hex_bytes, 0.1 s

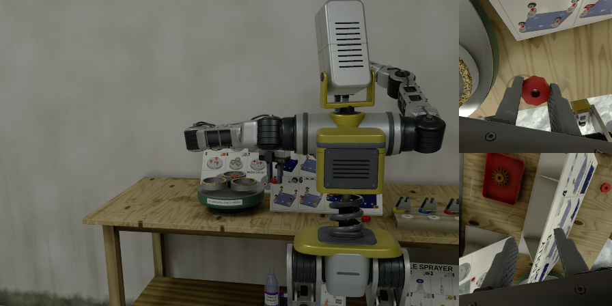R 437 231 1759, 0 100 1, 28 1 -96, 45. L 156 453 1596, 1 100 0, 79 -1 -61, 30. Base. Camera 594, -1 21 98, 100 3 0

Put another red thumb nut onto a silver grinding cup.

80080080080080080096F7D96DD7AE7FA801723FD6800800800
